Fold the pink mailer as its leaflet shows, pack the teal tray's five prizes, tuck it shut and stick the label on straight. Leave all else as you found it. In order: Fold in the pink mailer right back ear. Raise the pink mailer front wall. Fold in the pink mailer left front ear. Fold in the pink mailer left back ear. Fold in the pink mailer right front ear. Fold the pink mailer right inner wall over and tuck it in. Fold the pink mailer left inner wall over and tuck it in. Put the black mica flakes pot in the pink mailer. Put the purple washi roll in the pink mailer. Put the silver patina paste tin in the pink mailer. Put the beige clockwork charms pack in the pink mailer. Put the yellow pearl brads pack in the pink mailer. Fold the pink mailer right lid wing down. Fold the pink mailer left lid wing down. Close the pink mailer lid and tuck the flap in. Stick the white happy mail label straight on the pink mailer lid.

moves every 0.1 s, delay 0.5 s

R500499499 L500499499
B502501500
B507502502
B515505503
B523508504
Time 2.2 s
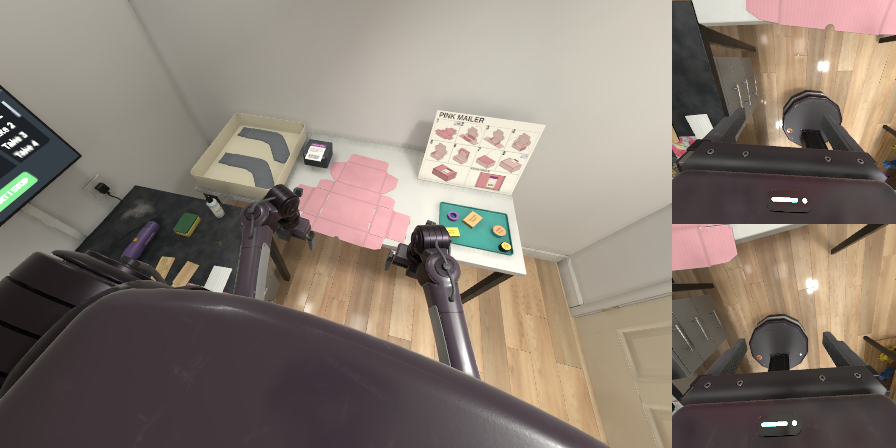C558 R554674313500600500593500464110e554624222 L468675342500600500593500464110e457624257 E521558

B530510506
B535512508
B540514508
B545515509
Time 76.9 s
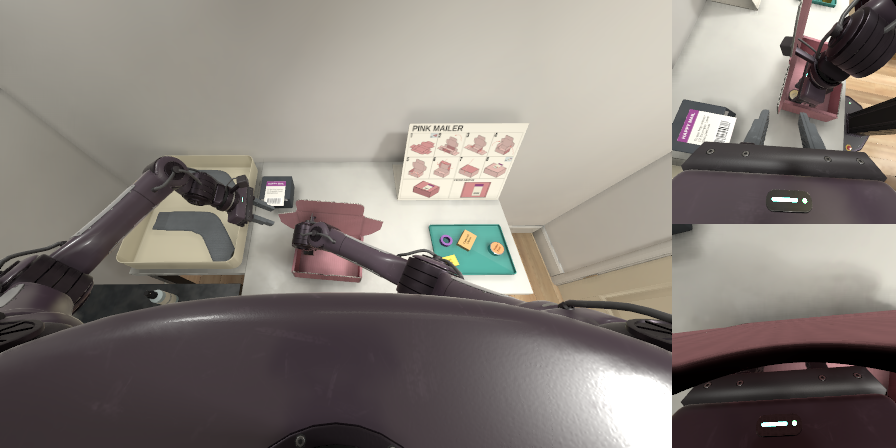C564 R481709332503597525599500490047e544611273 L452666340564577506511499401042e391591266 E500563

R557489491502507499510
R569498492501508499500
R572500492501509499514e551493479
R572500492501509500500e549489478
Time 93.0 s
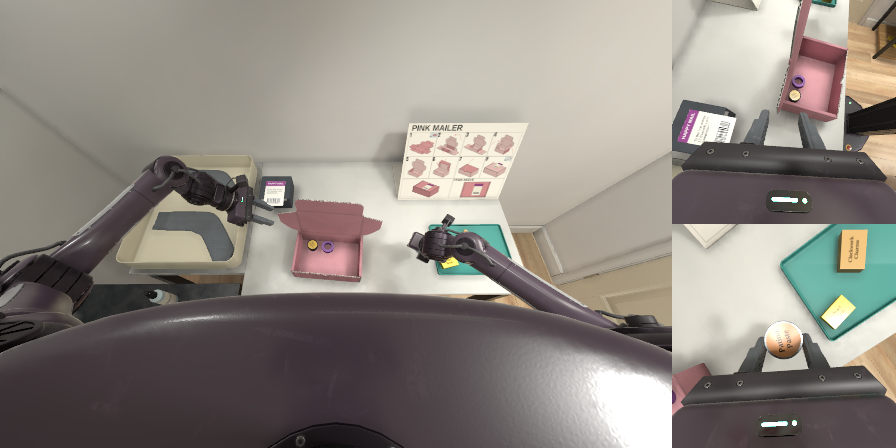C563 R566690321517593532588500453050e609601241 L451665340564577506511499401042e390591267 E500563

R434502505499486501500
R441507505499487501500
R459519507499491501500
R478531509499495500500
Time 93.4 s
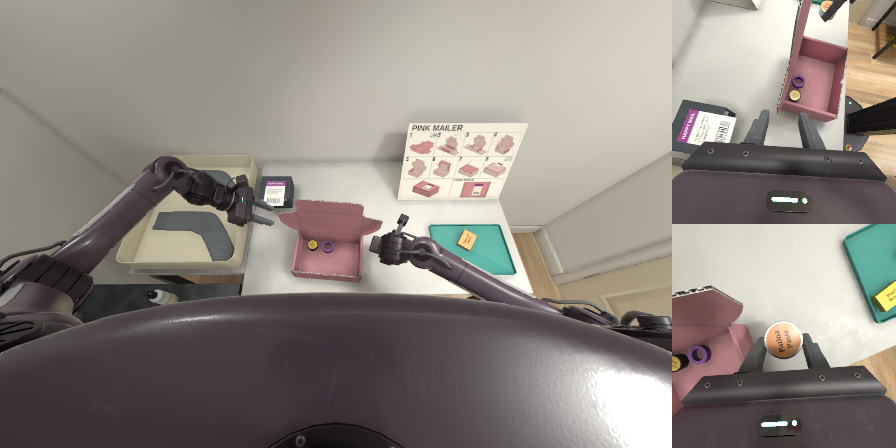C563 R536689321511593534596500470050e598609251 L452666340564577506511499401042e391591267 E500563

R493541511e478500518
R501544511500499501500
R503532508
R503518504501500501515
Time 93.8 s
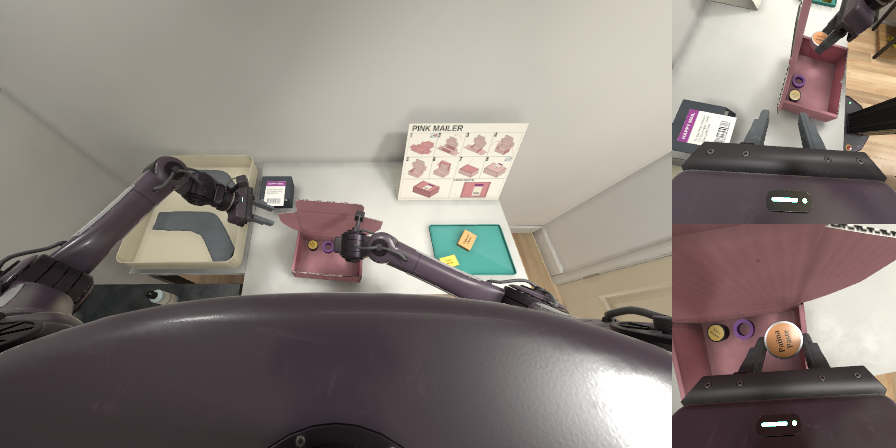C564 R513691323505594534599500487050e586613259 L452666340564577506511499401042e391591267 E500563

R502507500501500500508
R502502498500500500500
hold
hold
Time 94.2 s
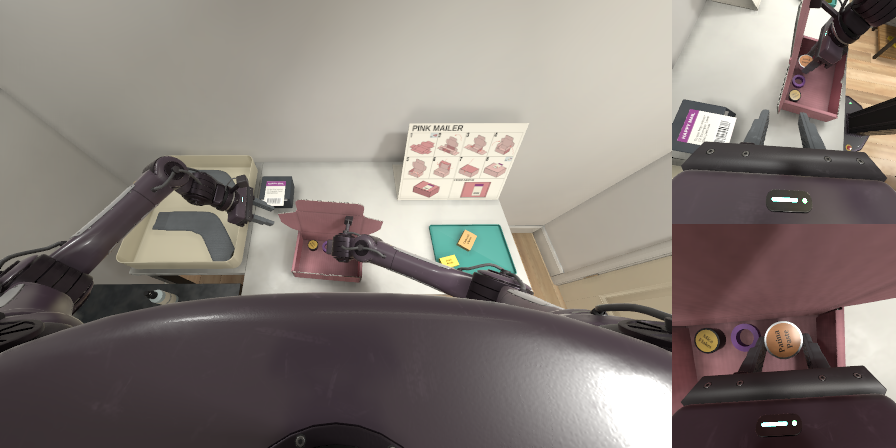C564 R509709328504594533600499491050e575614266 L452666340564577506511499401042e391591266 E500563

hold
hold
hold
hold
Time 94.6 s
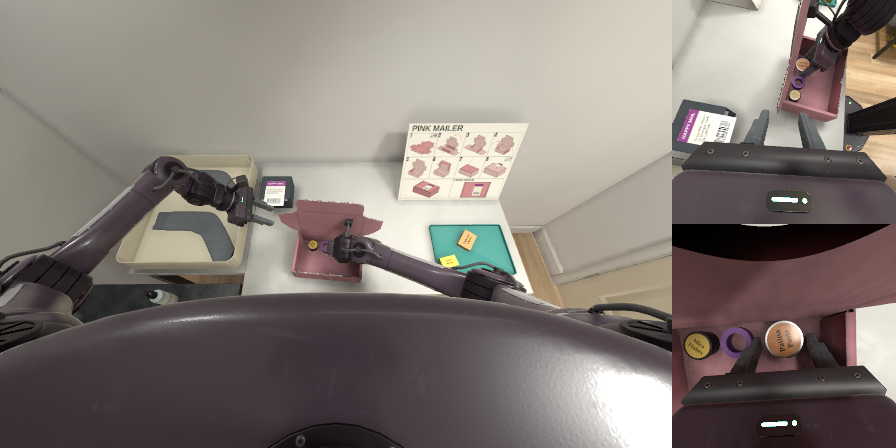C563 R509712329503594534600500491059e573614267 L452666340564577506511499401042e391591266 E500563

hold
R502500499
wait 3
R500476492
R501454486
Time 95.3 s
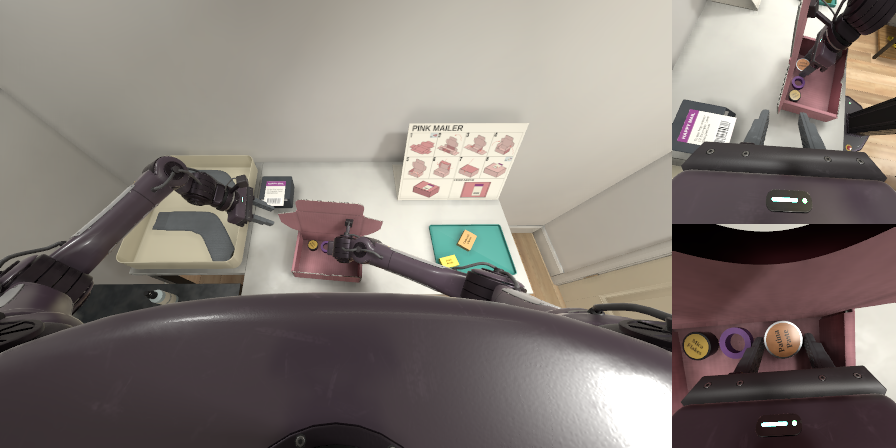C564 R510712329503594534600500490058e573614267 L452666340564577506511499401042e391591266 E500563

R507451485500501500500
R517459487500503500505e524497486
R535472490501506500500
R553485493502508499509
R564494493501509499500
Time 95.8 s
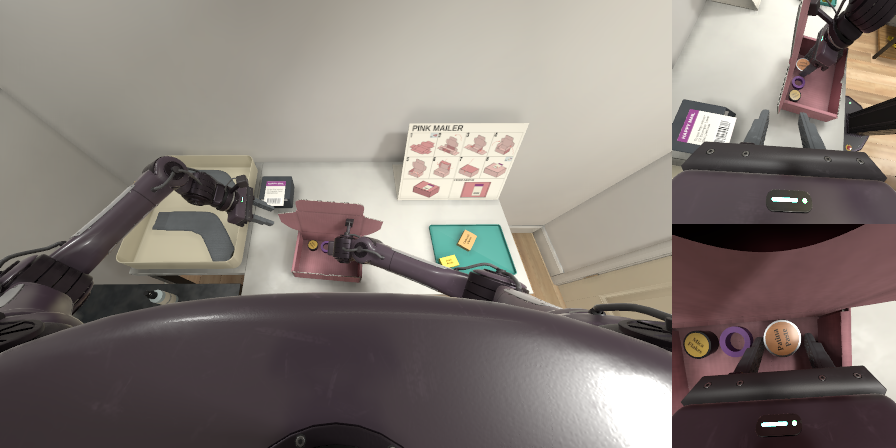C564 R510705327503594534600500491058e579614264 L452666340564577506511499401042e391591266 E500563

R567497494501510500503
R566499496501510500500e533480480
R565501500500509500500e528480485
R564503505499509500500e522483488
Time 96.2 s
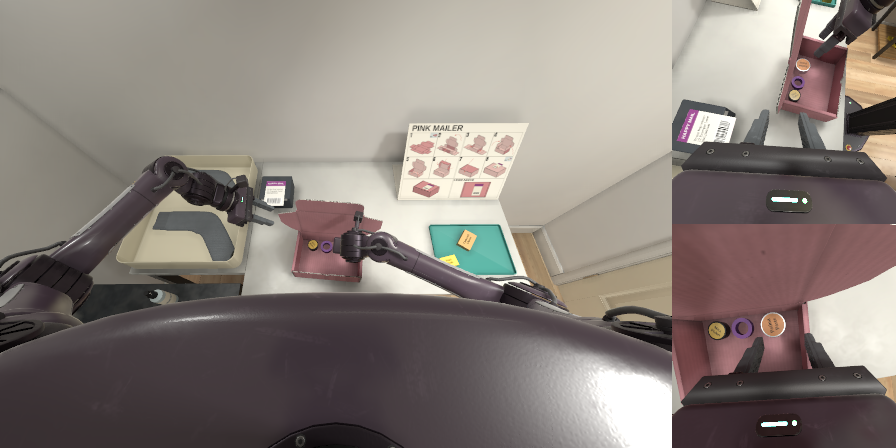C563 R520690322505594535599500484059e592611256 L452666340564577506511499401042e391591267 E500563

R564506508498509500500
R563508511498508501500
R563509512498508501500
R562508512497508501500
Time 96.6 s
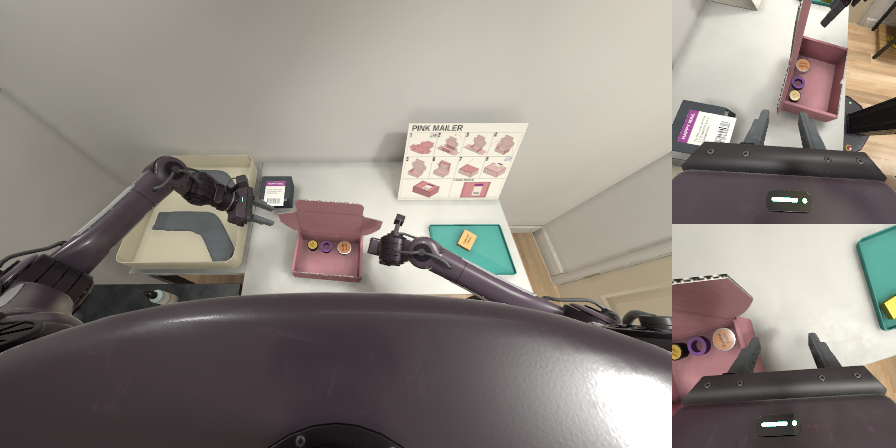C563 R548689320510593535596500471069e607603247 L451666340564577506511499401042e390591267 E500563

R562508512497508501500e505493508
R562508513497508501500e504494511
R561508513498508502500e500497513
R562508512498508502500
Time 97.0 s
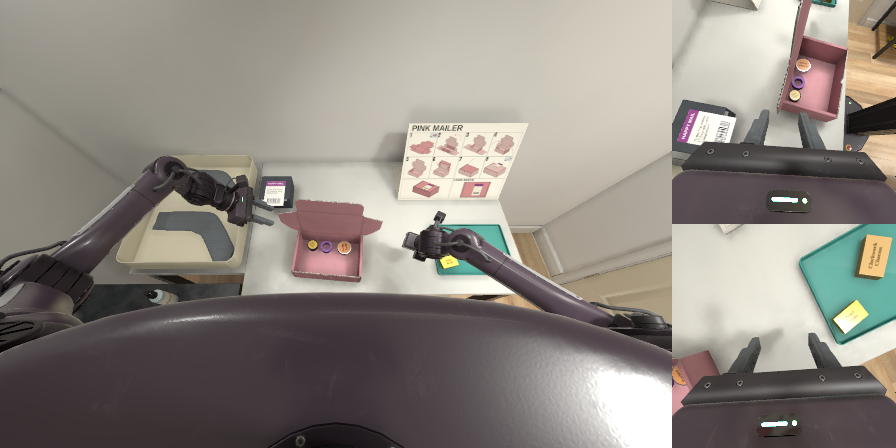C563 R576692324514594531591501458069e613597243 L452666340564577506511499401042e390591267 E500563

R558507511497507501500
R534504506498505500500
R510500501
hold
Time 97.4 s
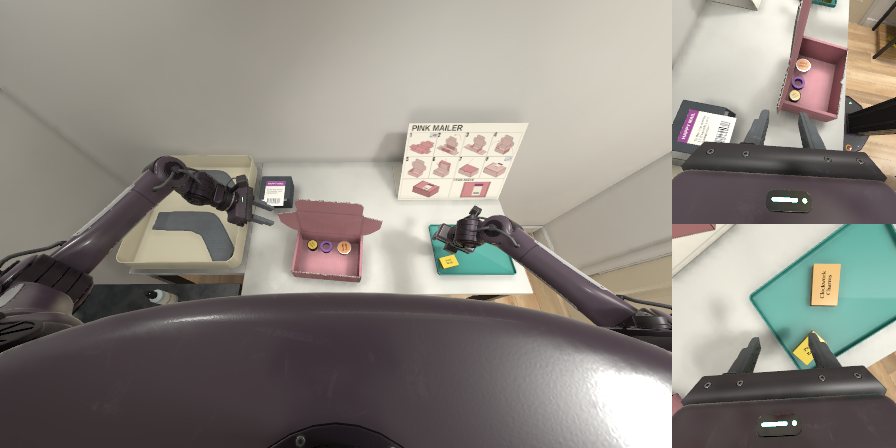C563 R603696330515596525585500448069e614594247 L451665340564577506511499401042e390591267 E500563

hold
hold
hold
hold
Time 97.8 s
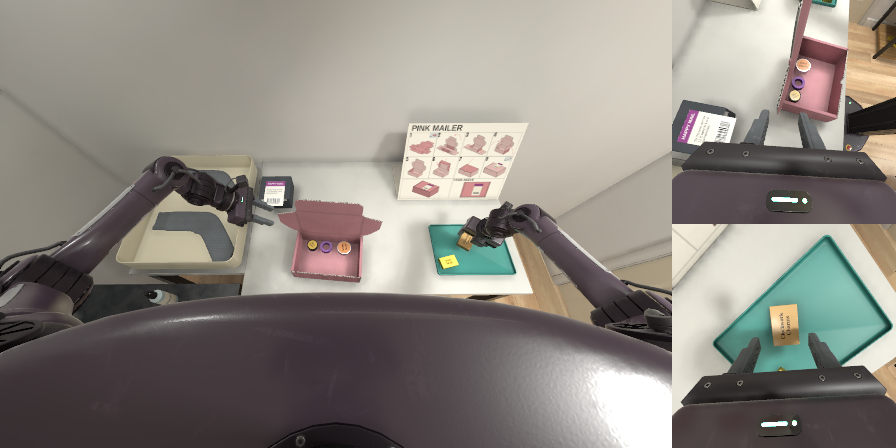C564 R623699333515597520580500440069e612595251 L451666340564577506511499401042e390591266 E500563

R499499500
R499499500
hold
hold
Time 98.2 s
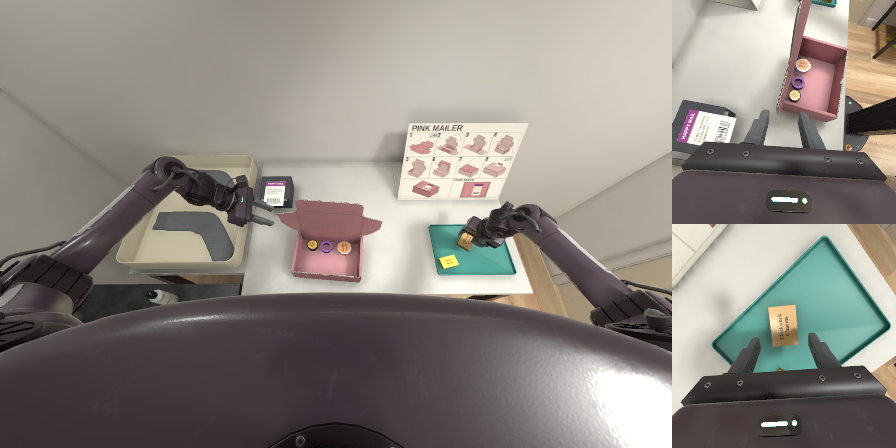C563 R623699333516597521580500440069e613595252 L451666340564577506511499401042e390591267 E500563

R503521504500499500500
R507540509
R505533508500499500500
R503515504
hold
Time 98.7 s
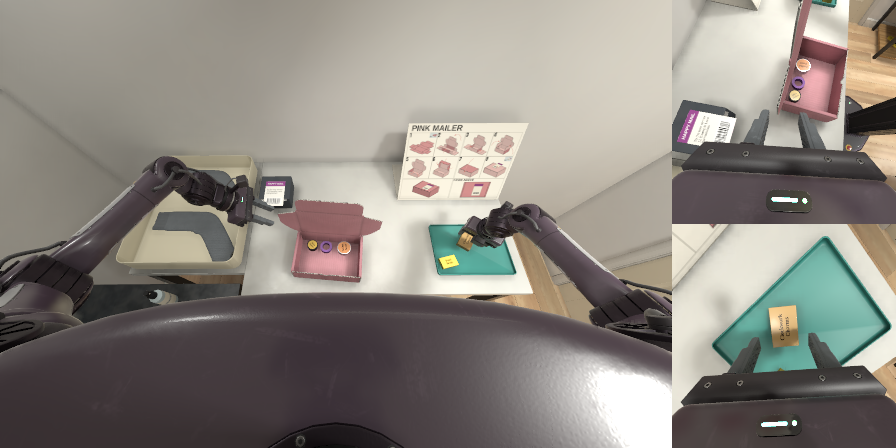C564 R623699334516597520580500440069e613595252 L451666340564577506511499401042e390591266 E500563

hold
hold
R499499499501500500460
R499500500500500500460
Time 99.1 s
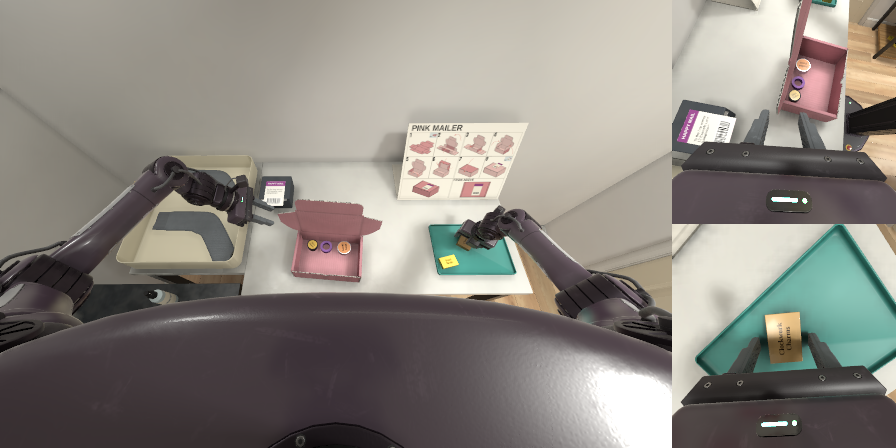C564 R625711337515597520581500441069e604600260 L451666340564577506511499401042e390591266 E500563

R500499499500500500460
hold
R500499499500500500460
R499499499500500500460
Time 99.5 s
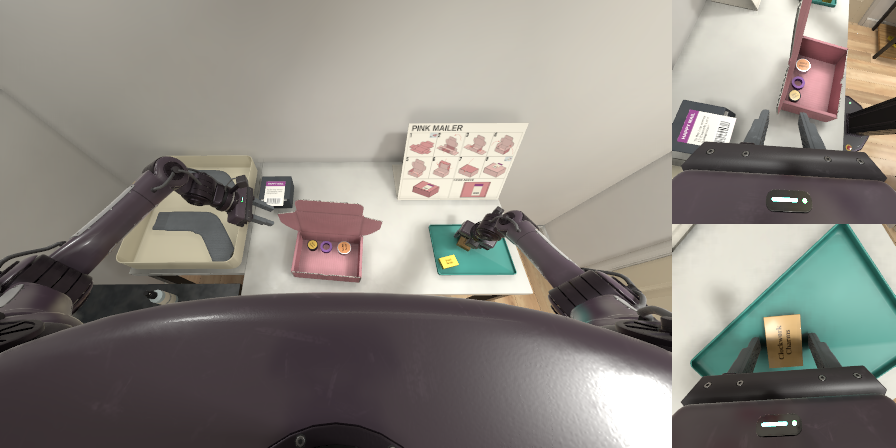C563 R625712337515597521581500441069e604600261 L451665340564577506511499401042e390591267 E500563

R499499499500500500490
R499499499500500500490
R500499499500500500490
hold
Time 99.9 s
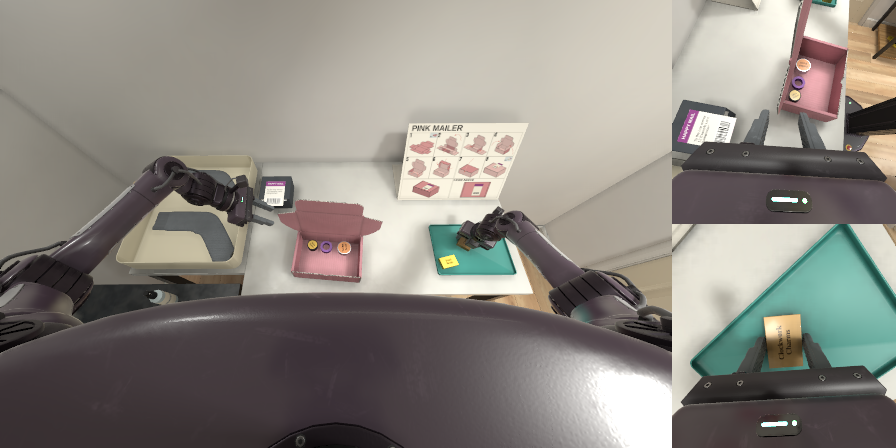C564 R625712337515597521581500441048e604600260 L452666340564577506511499401042e390591266 E500563

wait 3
R497479498502500499500
R491461497504499497500
R474463491504497497500
R454476486503494498500e514491479
